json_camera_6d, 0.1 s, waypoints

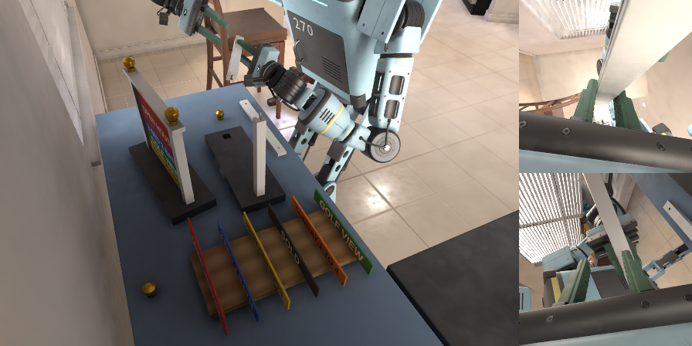R -106 -390 995, 81 59 -3, -39 58 71, 44. L -58 -362 1044, -67 -64 38, 35 -73 -59, 24. Base. Camera 761, 0 -72 -70
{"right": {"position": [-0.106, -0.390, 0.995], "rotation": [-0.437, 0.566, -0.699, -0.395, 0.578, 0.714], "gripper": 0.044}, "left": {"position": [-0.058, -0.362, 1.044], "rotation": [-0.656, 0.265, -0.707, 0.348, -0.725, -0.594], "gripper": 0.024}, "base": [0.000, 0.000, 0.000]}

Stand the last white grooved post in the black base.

{"right": {"position": [-0.106, -0.390, 0.996], "rotation": [-0.434, 0.566, -0.701, -0.398, 0.578, 0.712], "gripper": 0.044}, "left": {"position": [-0.069, -0.326, 1.059], "rotation": [-0.534, 0.173, -0.828, 0.229, -0.913, -0.338], "gripper": 0.000}, "base": [0.000, -0.001, -0.001]}
